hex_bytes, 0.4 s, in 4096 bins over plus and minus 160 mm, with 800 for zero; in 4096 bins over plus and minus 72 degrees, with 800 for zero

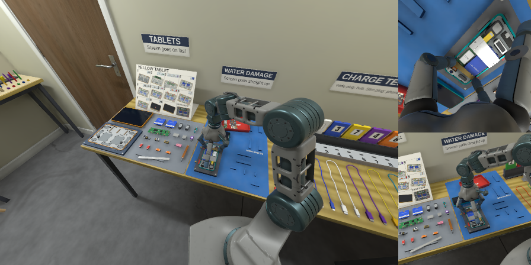R 68 598 475, 0 100 0, -96 0 29, 57, tips 0 -38 157, 124 0 138, 0 37 157, -124 0 138. Base. Camera 634, 0 72 70, 100 0 0

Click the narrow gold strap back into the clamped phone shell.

80680884A800800800B648008467EF7DA80082F8007847DA832800832800800800
